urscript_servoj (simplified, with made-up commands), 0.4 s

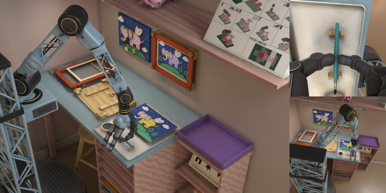R joints 55 35 5 121 -28 25 155, 378 -459 39, -11 -11 -99, -99 2 10, 4, tips 0 -17 158, 30 115 164, 0 10 161, -30 115 164. Torso joints 474. Base. Camera -567 -1775 1482, 52 63 -58, 77 -64 0
servoj([0.9570, 0.6167, 0.0806, 2.1079, -0.4835, 0.4416, 2.7049])
rq_move(249)
set_thumb([0.000, -0.017, 0.158])
set_index([0.030, 0.115, 0.164])
set_middle([0.000, 0.010, 0.161])
set_ring([-0.030, 0.115, 0.164])
set_torso([0.474])
set_base([0.000, 0.000, 0.0000])

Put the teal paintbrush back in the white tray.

servoj([0.9438, 0.6250, 0.0666, 2.1094, -0.4825, 0.4289, 2.7050])
rq_move(255)
set_thumb([0.000, -0.016, 0.158])
set_index([0.030, 0.115, 0.165])
set_middle([0.000, 0.008, 0.160])
set_ring([-0.030, 0.115, 0.165])
set_base([0.000, 0.000, 0.0002])
